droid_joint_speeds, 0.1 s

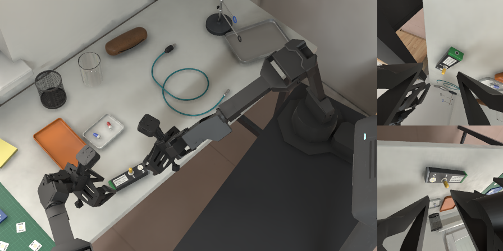R joints 63 22 96 -39 40 81, 373 -44 93, 56 21 -80, -16 98 14, 36. L joints 32 36 80 50 67 -89, 422 77 77, -29 -65 -70, 96 -22 -19, 58. Camera -145 539 1461, 30 -46 -84, -82 -57 2

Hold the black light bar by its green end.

[0.09, 0.23, -0.15, -0.32, 0.12, -0.07, 0.45, 0.04, 0.16, -0.16, -0.06, -0.02, -0.58, 0.12]
